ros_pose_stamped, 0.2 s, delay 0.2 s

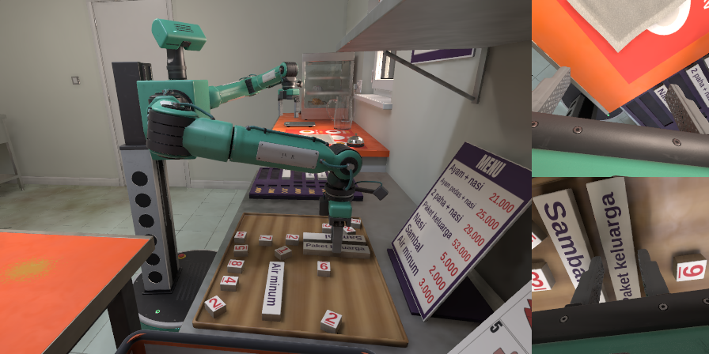R 558 -612 37, -1 0 -100, -17 -99 0, 40. L 520 240 254, 0 0 -100, 56 -83 0, 110. Base. Camera 376 -1247 424, 2 95 -32, 100 -2 -2
right_pose: {position: {x: 0.5579, y: -0.6116, z: 0.0371}, orientation: {x: -0.996, y: 0.086, z: 0.003, w: 0.000}}
right_gripper: {position: 0.0400}
left_pose: {position: {x: 0.5203, y: 0.2403, z: 0.2544}, orientation: {x: 0.956, y: 0.293, z: -0.003, w: 0.001}}
left_gripper: {position: 0.1100}
base: {forward: 0.0000, left: 0.0000, turn_left: 0.000}

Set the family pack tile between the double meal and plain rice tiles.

right_pose: {position: {x: 0.5581, y: -0.6120, z: 0.0270}, orientation: {x: -0.996, y: 0.086, z: 0.002, w: 0.001}}
left_pose: {position: {x: 0.5202, y: 0.2402, z: 0.2545}, orientation: {x: 0.956, y: 0.293, z: -0.003, w: 0.002}}
